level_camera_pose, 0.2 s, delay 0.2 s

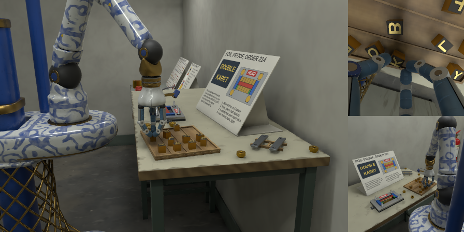R -73 315 964, -1 100 0, 3 0 -100, 18, tips 0 -34 147, 7 4 147, -8 4 147. Base. Camera 359, 0 26 96, 100 2 0
R482579491499600500503500400018t500500500i500500500m500500500 B500500500

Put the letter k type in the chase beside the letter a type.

R482579489499600500503500400017i499500500m501500500
